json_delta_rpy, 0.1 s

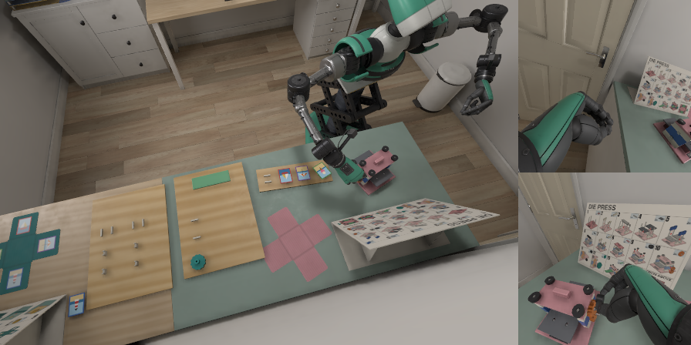R 530 -456 143, -5 63 -77, 100 8 0, 5, tips 15 32 124, 16 60 126, 6 45 62, -10 43 56, -22 41 51. L 504 83 167, 8 -81 -58, -99 -10 0, 0, tips 15 -41 124, 23 -50 125, 6 -49 125, -10 -41 61, -21 -41 55. Base. Camera 748 -967 1021, -40 16 -90, 44 90 -4

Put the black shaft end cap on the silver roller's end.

{"right": {"grip": 0.00}, "left": {"position": {"x": -0.4, "y": -22.4, "z": -6.7}}}
